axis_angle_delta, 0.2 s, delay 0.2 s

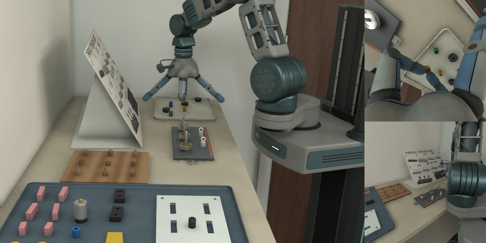R 326 -260 55, -3 0 -100, -40 -92 1, 9, tips 0 -12 126, 125 0 137, 0 16 130, -128 0 134. Base. Camera 873 1170 504, -34 -89 -32, -94 34 4

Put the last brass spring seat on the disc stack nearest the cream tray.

position: 3.0 9.1 1.8; rotation: -0.01 -0.06 -1.00 22.3; gripper: 0.0; thumb: 0.0 0.3 -0.3; index: 0.0 0.0 0.0; middle: 0.0 -0.4 -0.4; ring: 0.0 0.0 0.0
base: 0.0 0.0 0.0
